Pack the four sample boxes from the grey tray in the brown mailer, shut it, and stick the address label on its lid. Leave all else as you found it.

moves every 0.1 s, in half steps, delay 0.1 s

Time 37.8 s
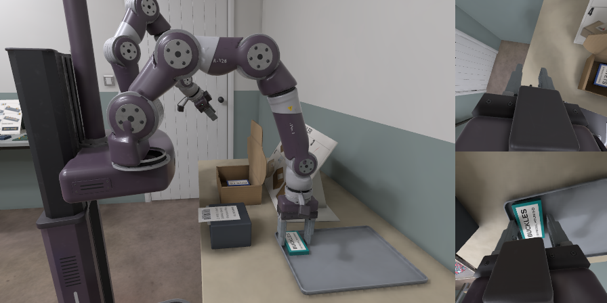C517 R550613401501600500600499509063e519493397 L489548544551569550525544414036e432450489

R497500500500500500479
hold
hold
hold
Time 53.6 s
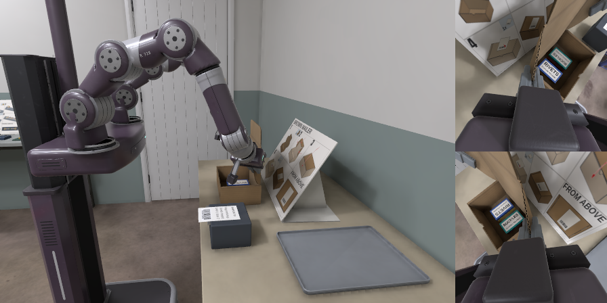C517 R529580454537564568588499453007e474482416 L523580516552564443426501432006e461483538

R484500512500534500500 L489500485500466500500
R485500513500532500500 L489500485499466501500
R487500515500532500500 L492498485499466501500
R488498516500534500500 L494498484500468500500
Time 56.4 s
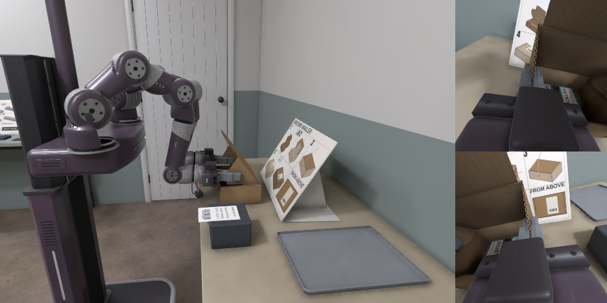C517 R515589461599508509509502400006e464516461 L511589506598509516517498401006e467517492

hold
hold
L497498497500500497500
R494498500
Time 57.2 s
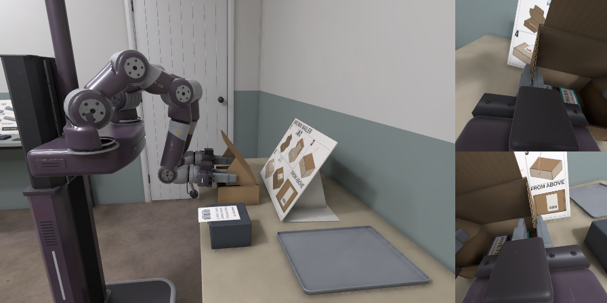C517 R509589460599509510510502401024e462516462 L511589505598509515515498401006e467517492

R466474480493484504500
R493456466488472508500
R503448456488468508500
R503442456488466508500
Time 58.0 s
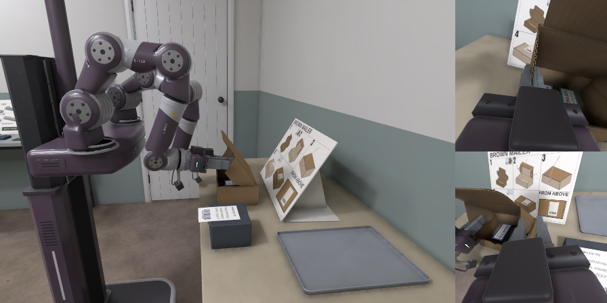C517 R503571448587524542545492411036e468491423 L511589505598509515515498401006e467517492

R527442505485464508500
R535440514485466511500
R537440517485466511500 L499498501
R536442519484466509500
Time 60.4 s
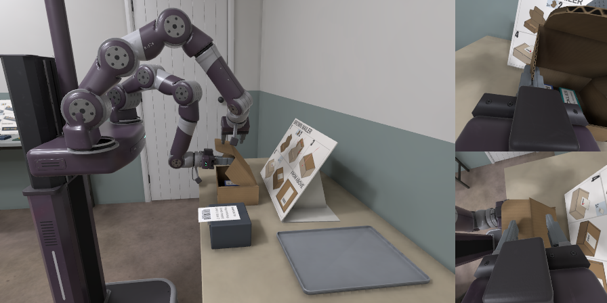C517 R507566490490570571599501513060e468473437 L511589505599508515515498401006e467518492

R499540499497500503500
R508532500498500504496
R514524501498500507500
R515518502498500507500
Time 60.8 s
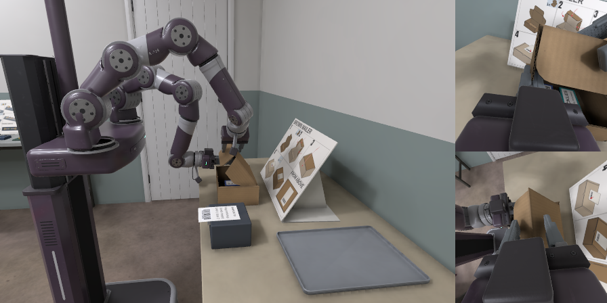C517 R507574490488570570599504514052e472479438 L511589505598509515515498401006e467518492

R510510502
hold
hold
L497498500501500499518
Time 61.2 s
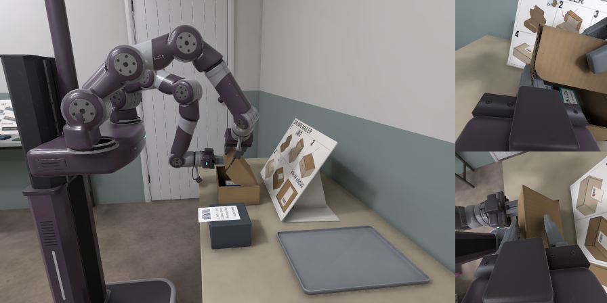C517 R509576490484570570599508514053e475482438 L511589505598509515515498401006e467517492

hold
L497498500500500500500
hold
L494498500
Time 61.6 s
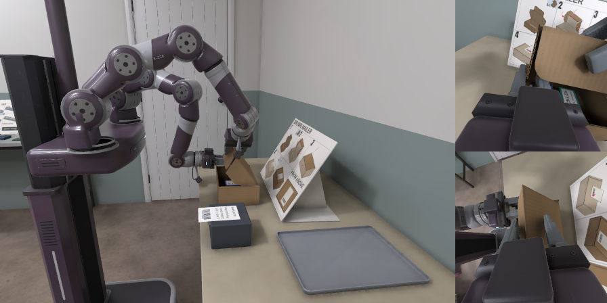C517 R509576490485570569599508514052e475482438 L511589505598509515515498401024e467518492

L473496497
L451492494
L441488492
L443488497500502500500
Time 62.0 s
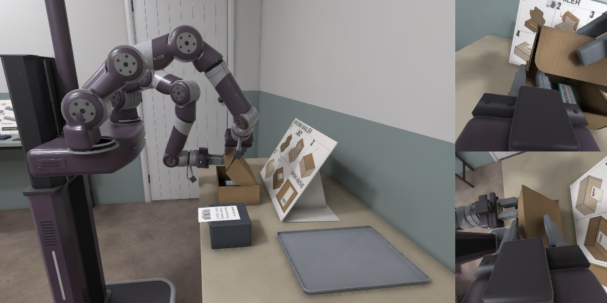C517 R509576490485570569599508514052e475482438 L504588504598509515515498401024e465518489

L465486524492506510500
L485482552485510522500
L491480565482512527500
L494480565480514526476
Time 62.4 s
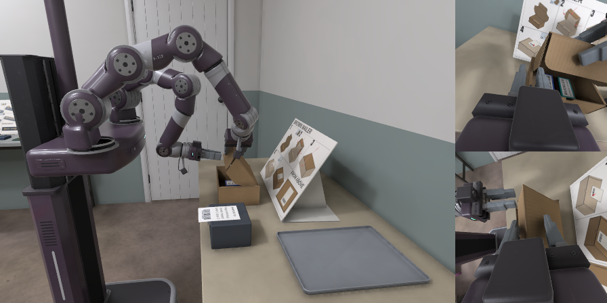C517 R509576490485570570599507514052e475482438 L497585511597521509510493401024e466512496

R500500500500500500500 L503480557480516526500
L516482545480516526500
L534486528482516527500
L552490515480516529500
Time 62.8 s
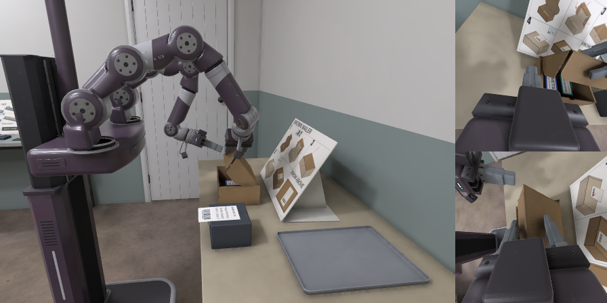C517 R510576490485570569599508514052e475482438 L500581522591540494502479402000e464495528

L562490508480516529500
L566490504482516527500
L569492505483514529500
L568492503483514529500
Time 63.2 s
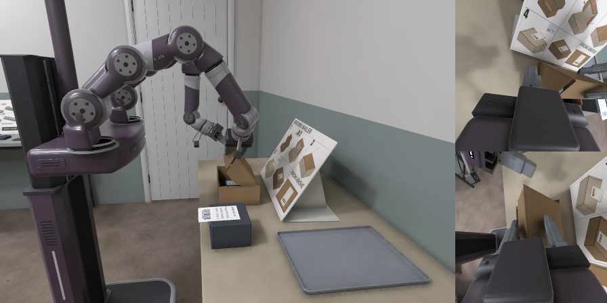C517 R510576490485570569599508514052e475482438 L514580524580556477497465406000e459480535

L565490503482516527500
L559492500482514527500
L550500490483514529500
L538508473483514529500
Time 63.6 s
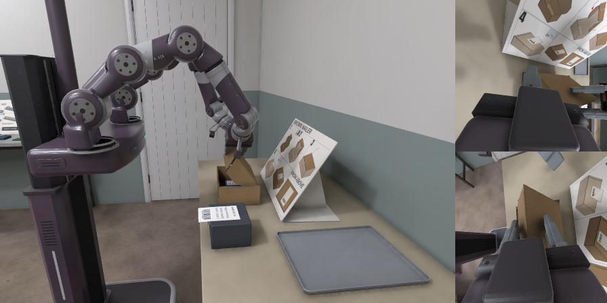C517 R510576490485570569599508514052e475482438 L528579524563567460496452412000e460479537

L525518459482514527500
L512524448482514527500
L508526444482514527500
L508526441482514527500
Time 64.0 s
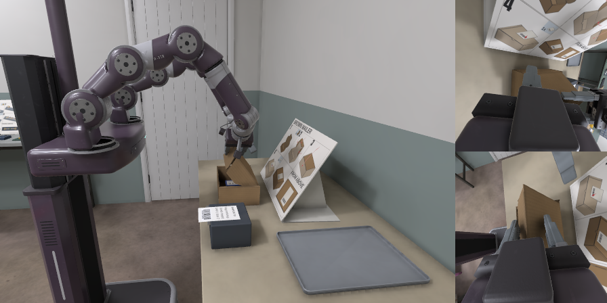C517 R510576490485570569599508514052e475482438 L534583515542572445498440420000e466487536

L507526442480514526500
L508526444480512526500
L507526445482512527500
L504528448483512526500
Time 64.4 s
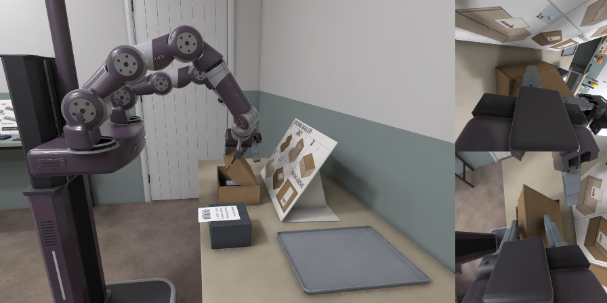C517 R510576490485570569599508514052e475482438 L536590502520571432504430429000e473501532

L501534456488508516500
L500538465
L497534473
L492528480
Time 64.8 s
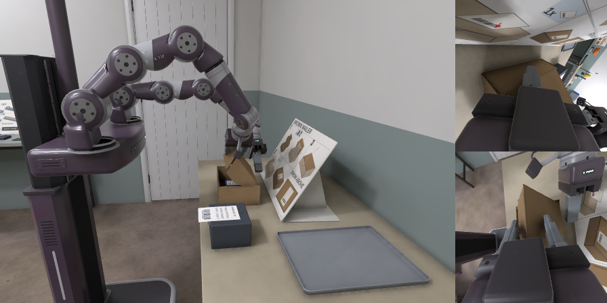C517 R510576490485570570599508514052e475482438 L537598493509567427508426433000e477517528

L489516488
L485508492
L489502497
hold
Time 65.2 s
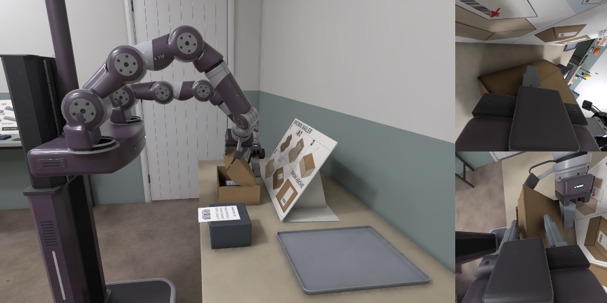C517 R510576490484570569599508514053e475482438 L535601491509567426508426433000e477518527

hold
R494510500501502486497
R490522498503504473500
R483528496504504469500
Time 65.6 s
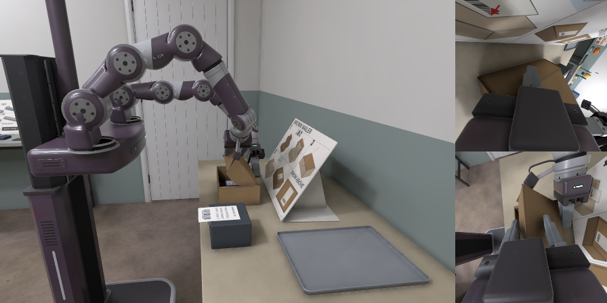C517 R509578490490571570599501513050e474482438 L535601491509567426508426433000e477518527

R482528495503502470500
R482528495503500470500
R482528495503500470500
R483528496500500470500
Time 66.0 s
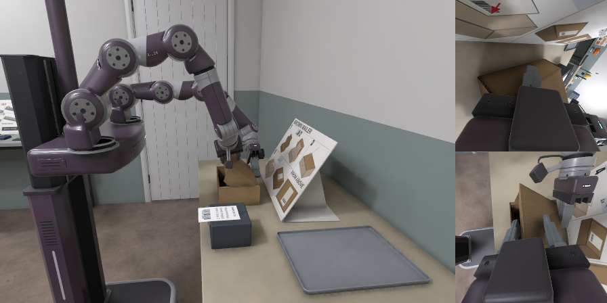C517 R506583490508568573597477512050e471482438 L535601491509567427508426433000e477518527

R483528496501500472500
R486526497501500475500
R489522497499500482500
R489514497498500504500
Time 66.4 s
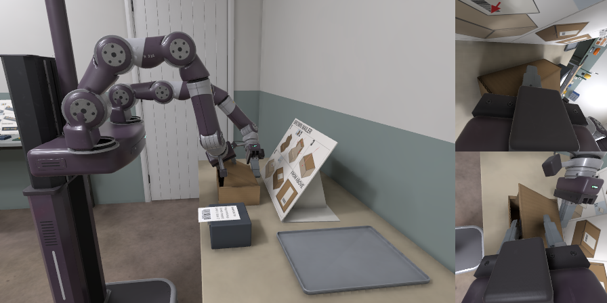C517 R503589489522564574589457511050e469486439 L535601491509567427508426433000e477518527

R486510497496502525508
R482508495494502535500
R482504498495500539514
R485506498495500539500
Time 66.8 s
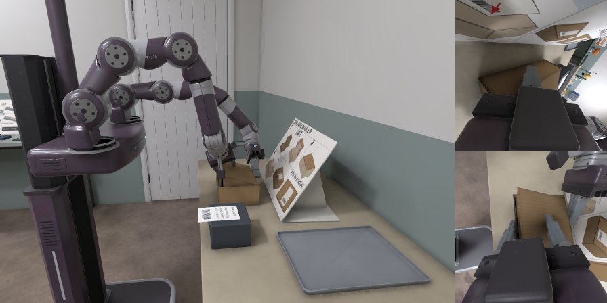C517 R500591489510568572596473511072e471486439 L535601491510567427508426433000e477518527

R490506498494500538504
R496506498496500537500
R499504499497500535500
R499504499496500522500
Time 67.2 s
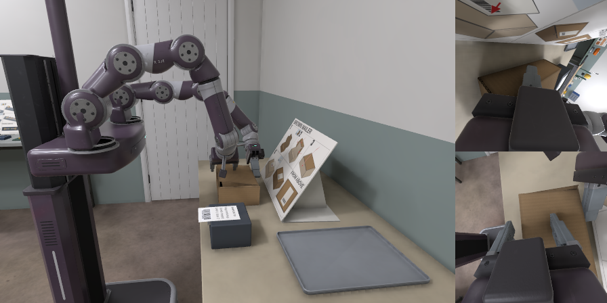C517 R499592489490571570599502512077e475488440 L535601491510567427508426433000e477518527

R499502499
hold
hold
R499502499
R499506499
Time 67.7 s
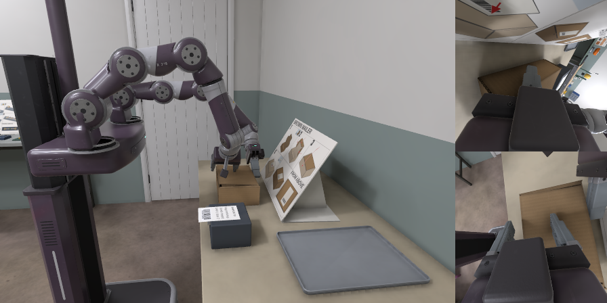C517 R499592489486571569599508512077e477489440 L535601491510567427508426433000e477518527

R497510500
R497512500
R497512500501500501500
R496512498
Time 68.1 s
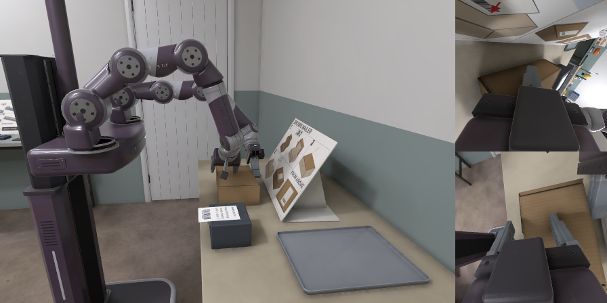C517 R499594489486571569599508512076e477491440 L535601491510567427508426433000e477518527

R497498500
hold
hold
hold
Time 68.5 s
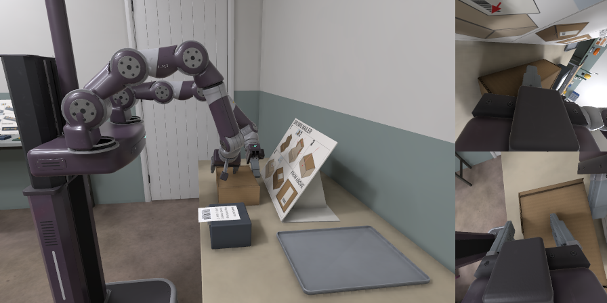C517 R499594489486570570599508512076e478491440 L535602491509567427508426433000e477518527

hold
hold
R495466483500500500460 L503472519
R492438464499502499460 L508446539500500500540
R487448453495506488460 L499438547500500500540
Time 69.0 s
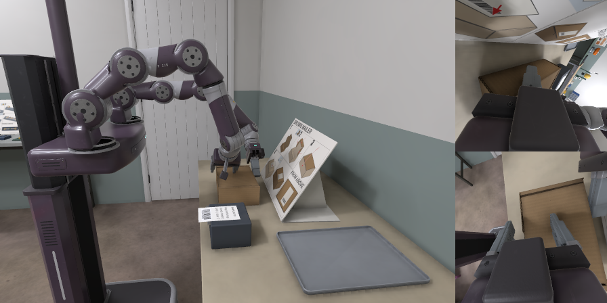C517 R499592487486570570599508512077e477488438 L535599492509567427508426433000e477516528

R481472447491508476488 L486442550499500501540
R474492442489510470500 L471444557499500501530
R470504438489510470500 L452448563
R468506435489510470500 L439448567
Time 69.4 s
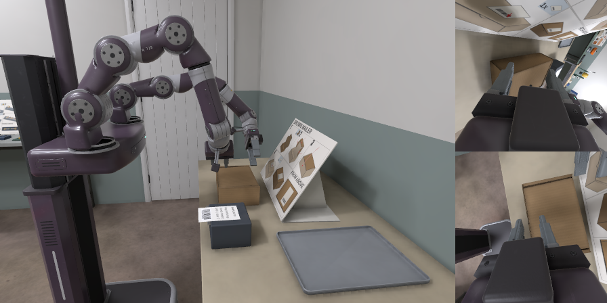C517 R496585476502575566600493506035e468477432 L533587504510567426509426434070e474506535

R468506435487510468500 L435450568500502500500
R468508435487510468500 L433450569
R468508435487512468500 L432450571
R468506435487512468500 L430450569
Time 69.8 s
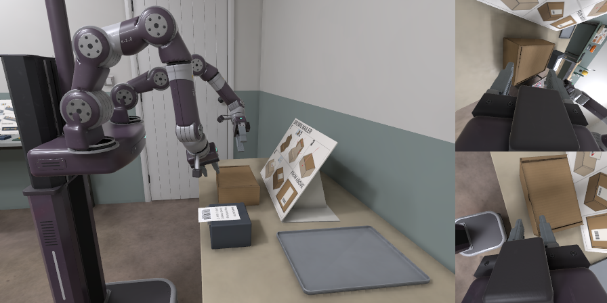C517 R489586462525577559595469499035e459474426 L519576519510567426508426434070e466491544

R469506433487512468500 L433450569
R469506433487512468500 L433450569
R470504435487512468500 L438454562
R474502445489510473500 L461472538
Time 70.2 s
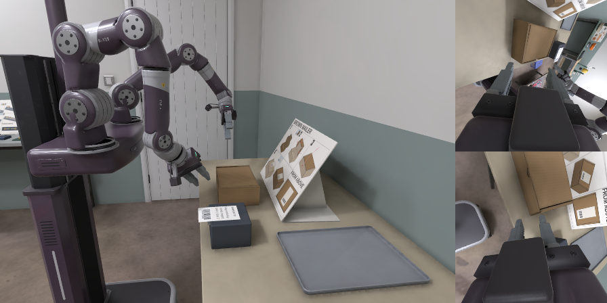C517 R483588447548572549585447495035e450477418 L504565535510567426508426434070e455480552

R486502470 L487492512
hold
L499500499
hold
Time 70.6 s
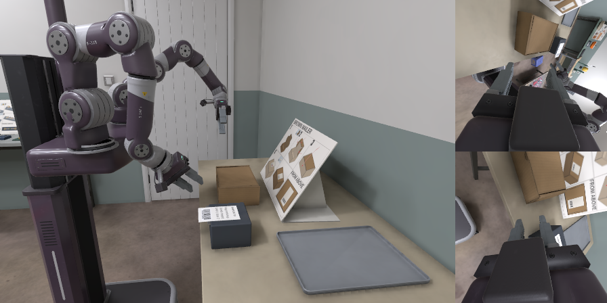C517 R479588440559568543577437494035e447480414 L500562540509567426508426433070e452478554

hold
hold
L499498499
R500498497 L500498497
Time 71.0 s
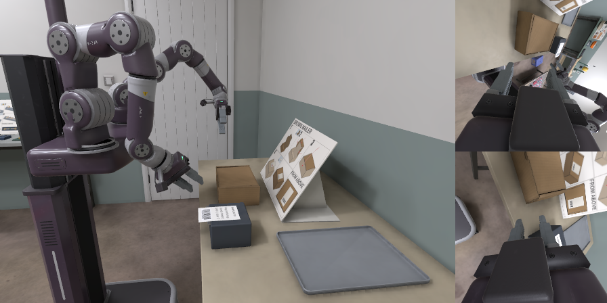C517 R479588440559568543577437494035e447479414 L499562540509567426508426433070e452478554

hold
R497498497
hold
hold
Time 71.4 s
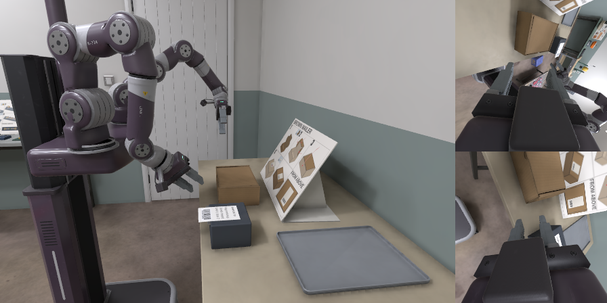C517 R480588440559568543577437494035e447479413 L500562540509567426508426433070e452478554

hold
B496501500
B484503500
B469506500
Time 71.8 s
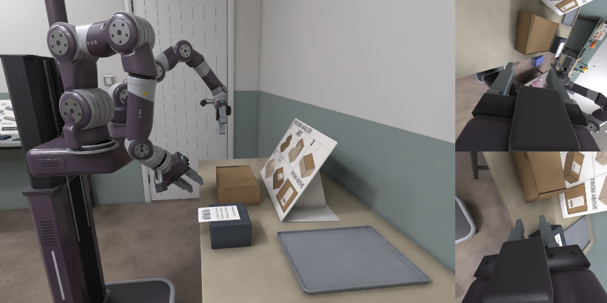C517 R479588440559569543578437494035e446479414 L499562540509567426509426433070e451478554

B458508500
L487492501 B454509500
B458508500
B469506500
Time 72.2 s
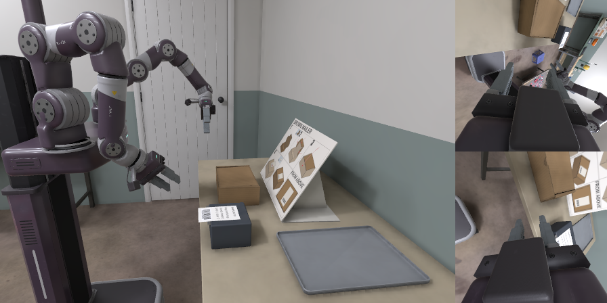C517 R458587441559568543577437494035e429479414 L478561541509567426508426433070e434477555

B485503501
hold
hold
hold
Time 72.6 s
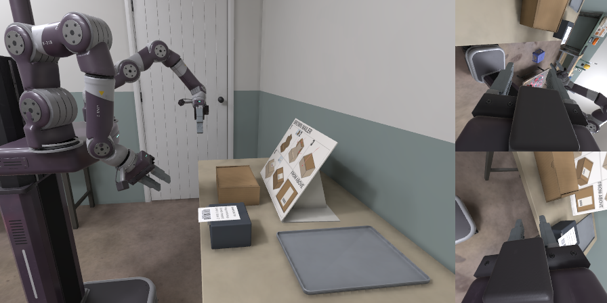C517 R454588441559568543577437494035e421479415 L473562542509567426509426433070e426478556

hold
hold
hold
hold
